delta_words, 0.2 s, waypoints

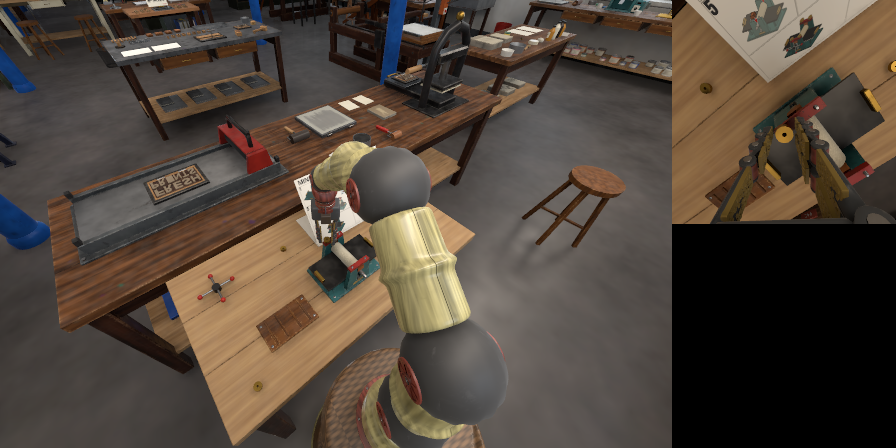R -33 749 596, 0 100 0, 100 0 5, 33. Base. Head -29 48. Camera 906, 0 75 66, 100 0 0

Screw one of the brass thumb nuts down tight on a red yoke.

R up 1 tipaway 0 close 33 B500500500
